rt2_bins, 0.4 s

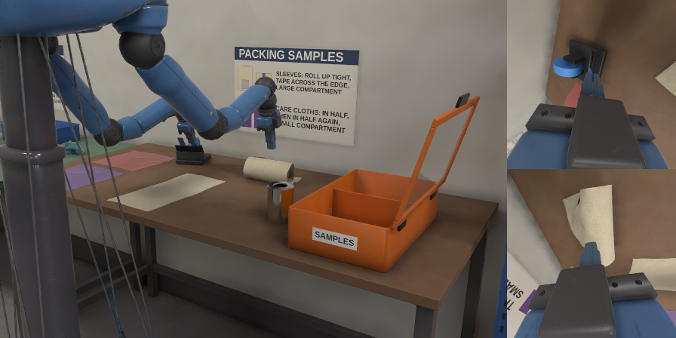R 706 -218 139, 21 -1 -98, -98 0 -21, 0. L 695 154 116, 51 19 -84, -79 -29 -54, 2. Base. Camera -868 -1178 560, 80 53 -27, 55 -83 0

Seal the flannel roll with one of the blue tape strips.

0 128 128 128 128 128 128 255 128 128 132 128 128 128 254 128 128 128
